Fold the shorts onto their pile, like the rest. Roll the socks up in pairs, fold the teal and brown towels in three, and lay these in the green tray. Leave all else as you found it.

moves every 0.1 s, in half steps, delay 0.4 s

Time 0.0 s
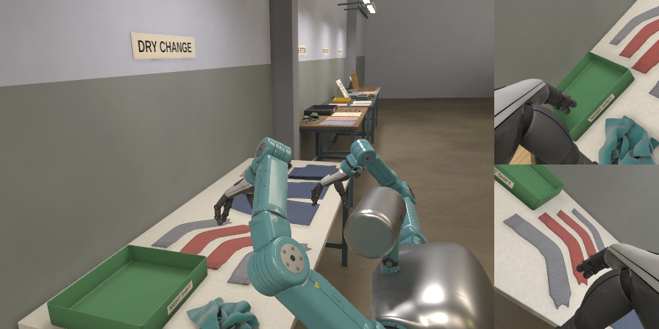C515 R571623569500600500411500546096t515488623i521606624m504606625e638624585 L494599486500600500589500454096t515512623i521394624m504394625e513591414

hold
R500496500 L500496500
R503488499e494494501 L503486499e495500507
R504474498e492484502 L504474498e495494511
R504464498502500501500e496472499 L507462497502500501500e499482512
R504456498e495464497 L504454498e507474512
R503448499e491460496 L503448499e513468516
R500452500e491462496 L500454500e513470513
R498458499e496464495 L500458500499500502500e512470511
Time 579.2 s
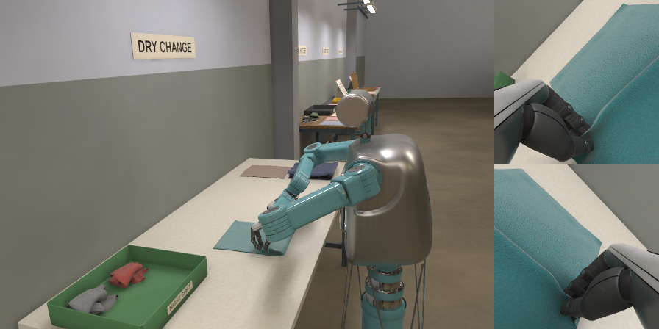C515 R527675649500600500406500533002t514535626i521552626m504553627e581611706 L509675597501600500594499467003t515466625i521449626m504448627e519615517

hold
hold
R499494502 L500494500i497522490
R499486502 L500486500499500502500
R497478501500498500500 L497478501501500503500
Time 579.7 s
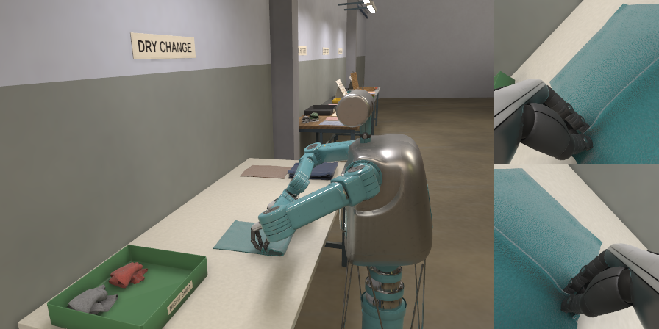C515 R527675649500600500406500533000t516538626i522553626m505553627e581611706 L509675597501600500594499467001t515465625i522449626m502448626e519615517

R498474499 L497474501
R498472499503500507500 L499474502503500507500
R497474501504500512500 L499474502504500512500
R497478501505500513500 L499478502505500513500
R497482501504500512500 L497482501504500512500e498492499
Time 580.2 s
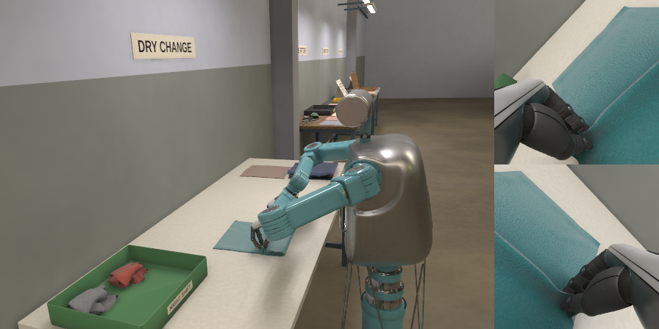C515 R527672649500600500406500533000t516538626i523553626m507554628e581609707 L509672597500600500594500467001t515465625i521450626m502448626e519614517

R497490501 L497490501e497492501
R499496502 L499496502501500503500e497496501
hold
hold
hold
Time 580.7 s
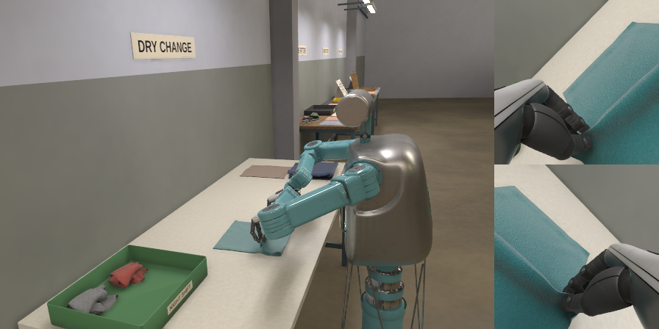C515 R526666649492600503406492533000t516539626i523553626m507554628e581608707 L508666598492600503594509467001t515465625i521450626m502448626e519613517

L500500500
R500502500 L500502500
R500510500e497498498 L501510498
R503520499501500498500 L504518498499498497500
R503524499499500497500 L507524497499498494500
R506524499499498494500 L509524497499498494500
R511522498497498493500 L512522496498498492500
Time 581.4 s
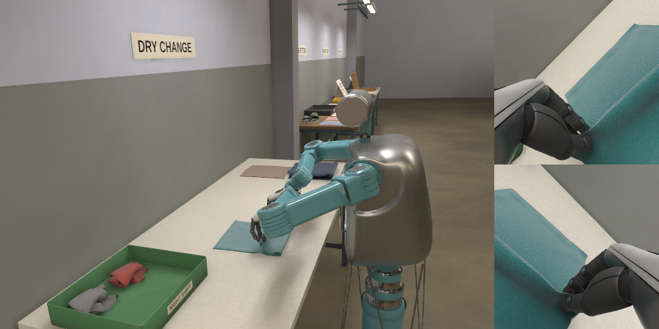C515 R526665649491600503406490533000t516539626i523553626m507554628e581608707 L508666598490599503594511467001t515465625i521450626m502448626e518612517

R515520496497498491500 L518520495497498491500
R515516496497498491500 L518514495497498491500
R515512496498498492500 L518510495497498493500
L509506497499498494500
L504504498499500497500
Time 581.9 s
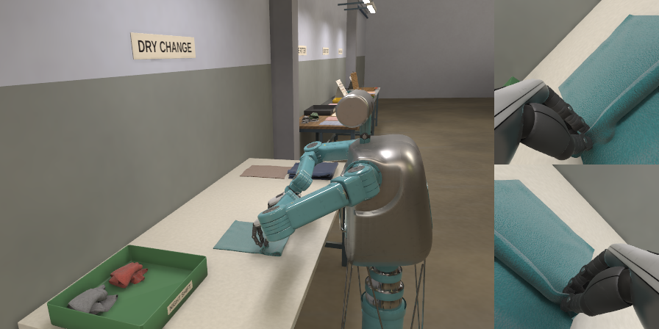C515 R527671649493600503405493532000t516539626i523553626m507554628e581610707 L510671597493600502595507468001t515465625i521450626m502448626e519615517

hold
hold
R500502500498500499500t503535484
Rt501523490i497488494m498492494 Lt503478491i499511495m502504496
R500502500498500499500t500501497i498506499m498509499 Lt501498498i500492500m501489500
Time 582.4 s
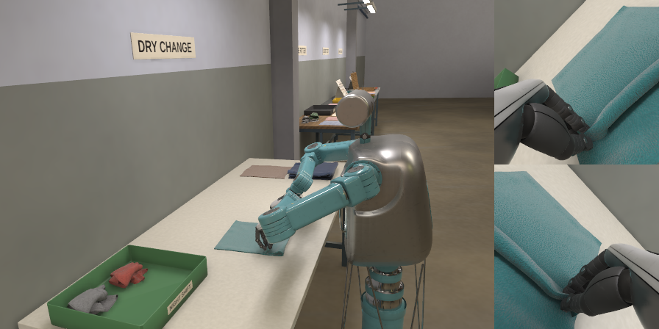C515 R530674648499600501405499531000t516538626i523553626m507554628e581610707 L514673596500600500595500469001t515465625i521450626m502448626e519616517

Rt500486498i499516500m498514499 L499502502t500512500i499483500m500479501
R499500502t500482499i500515499m499512499 Lt500516500i499481500m501483500
Rt500481499i500516499m500513498 L499500502t500517500i499483499m501488499
Rt500492500i500507500m500507499 Lt500507500i500492500m501496499
R497500501t500498500 Lt500501500m500499500
L497500501
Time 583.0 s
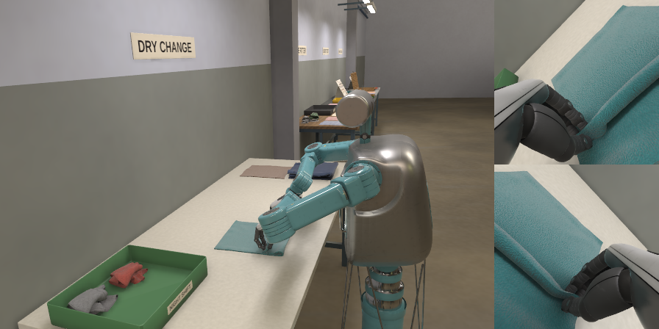C515 R530674648500600500405500531009t515536624i521559625m504561626e582611707 L514674596500600500595500469010t515466624i521443626m503438626e519616517

Rt500501500i500499500
Lt500499500
hold
hold
hold
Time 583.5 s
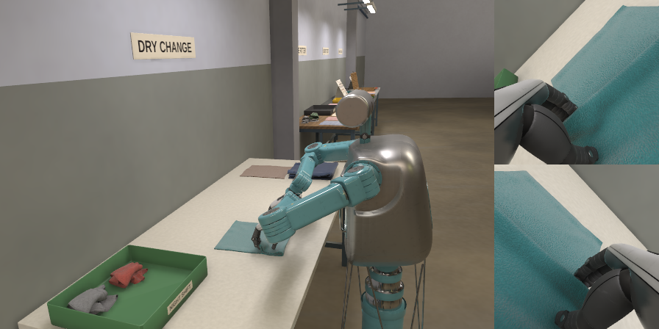C515 R530674648500600500405500531038t515520624i521573626m504573625e582610707 L514674596500600500595500469038t515480624i521427626m504427625e519616517

R497500501
hold
R500500500
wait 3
R500488500t500501500i500498500 L500488500t500498500i500503500m500501500
R502476501t500508499i500494499m500498500 L500476500t500493499i500506499m500503499
R503472499t500502500i500498500m500499500 L501472498t500498500i500503500m500502500
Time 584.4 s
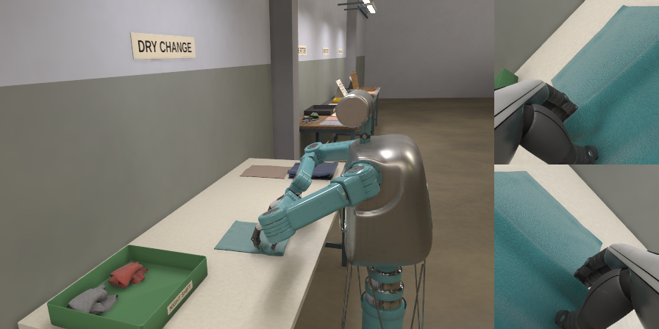C515 R530674648500600500405500531037t515521624i521573625m504573625e582610707 L513674596500600500595500469036t515479624i521427626m504427626e519616517

R504476498t500509499i500494499m500496500 L503474499t500501500i500499500e496482502
R511482495502500501500t500497500i500502500m500499500 L512482496499500502500e496486502
R522488493502500504500 L522488493501500503500
R535492488t500495501e498498499 L532492488501500503500
R542496485502500504500e498502499 L540496484501500503500
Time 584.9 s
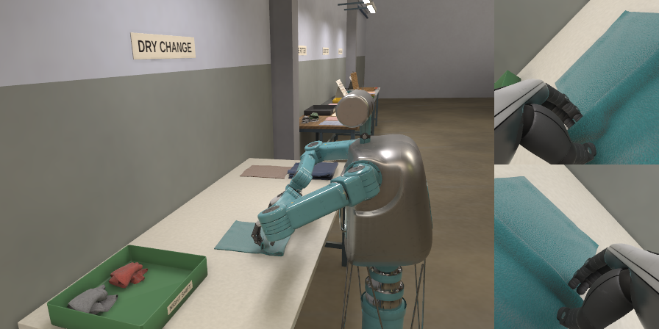C515 R530669648500600500405500531030t515525624i521569625m504572625e582609708 L513669596500600500595500469029t515475624i521431625m504429625e519615517

R542502485501500506500e498508496 L542502485501500506500
R539508486501500506500 L539508486503500507500
R535516488503500507500 L534516489503500507500
R528522488503500507500 L528522490501500506500
R517528492503500507500 L518526495501500506500
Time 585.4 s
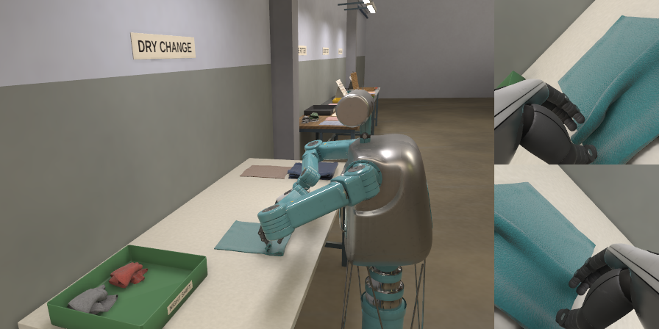C515 R536667646497600501405497531033t515523624i521571625m504571625e582608708 L520667594498600501595502469033t515477624i521429626m504429626e519614517

R507528497 L507528497501500506500
R502528501502500504500 L501528498501500506500
R502524501502500504500 L501524498501500506500
R500514500 L500516500
R500506500 L500506500
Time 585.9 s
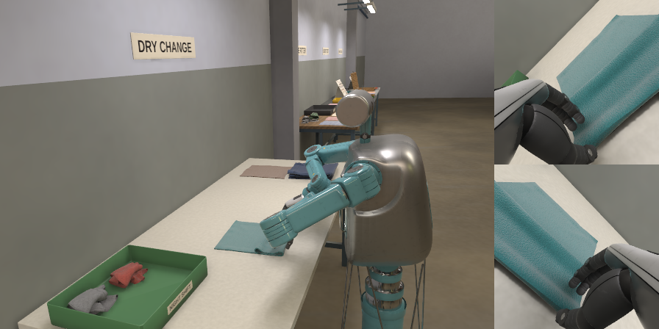C515 R545672643491600503405490530033t515523624i521571625m504571625e581614706 L528672591491600503595509470033t515477624i521429626m504429626e521620518

Le497494501
hold
Lm500499500
hold
hold
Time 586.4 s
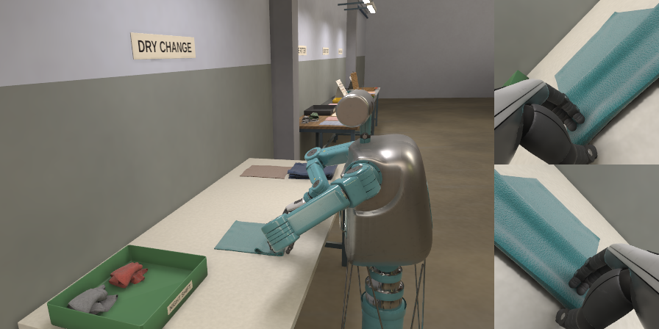C515 R545676643489599504405488530033t515523624i521571625m504570625e582617705 L528676591488599503594513470033t515477624i521429626m504430625e522623518

R500500500499500502500t500506500i500496500m500496500 L500502500501500498500t500496500i500506500m500505500
hold
R498500499m500496500 Lt500496500i500506500m500505500
Rt500505500i500496500m500496500 L500500500t500496500i500506500m500505500
Rm500496500 Lt500496500i500506500m500505500
R500498500t500504500i500496500m500495500 Lt500496500i500507499m500505500
Rt500504500i500496500m500495500 L499500502t500496500i500507499m500505500
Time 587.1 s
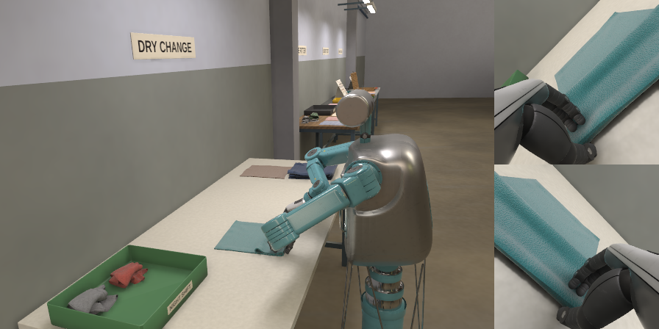C515 R545676643488599504406487530026t515527624i521568625m504568625e582617705 L528676591488599504595512470027t515475624i521433626m504432625e522622517

Rt500505500i500496500m500495500 Lt500496500i500507500m500505500
R499500502t500505500i500495500m500495500 Lt500495500m500506500
Rt500506500i500495500m500495500 Lt500494500i500506500m500506500
Rt500507500i500494500m500495500 L500500500t500493500i500508499m500507499
R500500500t499507500i500494500m500494500 Lt499497499i500508498m500508499
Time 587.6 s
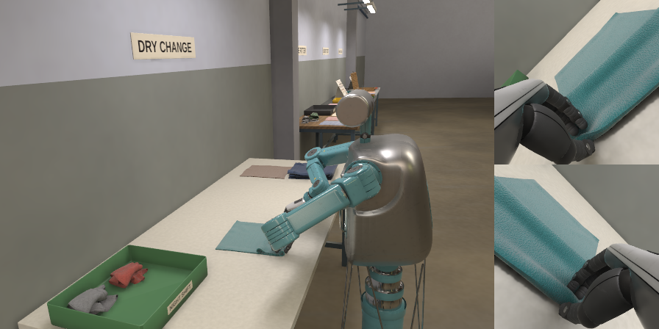C515 R544675643488599503406487530017t516531625i521564625m504563625e582617705 L528676591488599504595512470016t515470624i521440626m504438626e522622517

Rt499508499i500494499m500494499 Li500507498m500508499
Rt500506499i500492499m500493499 Lm501507499
Rt500505498i500492499m500492499 Lt500491498m501503498
Rt500511497i500494498m500496498 Lt501479494i498510496m501506496
Rt502524492i499487495m501492496 Lt503469488i498516492m501509494
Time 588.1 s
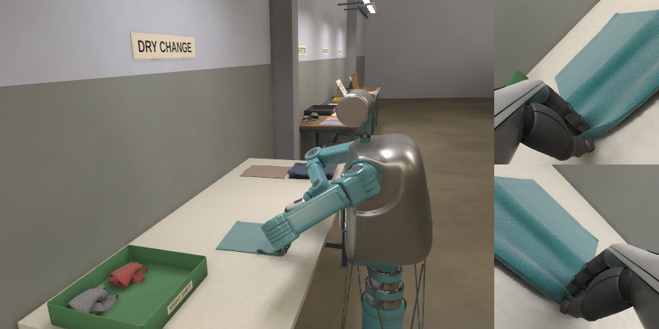C515 R544675643488599503406487530007t515536626i521558626m504557626e582617705 L528675591489599504594512470006t516468626i521448626m504445626e522622517

R500502500t503535486i498482491m501490494 Lt503467486i498519490m501511494
Rt504537484i498479490m501487493
hold
Ri496481491 Li499519491
Ri498480490 Lt503469487
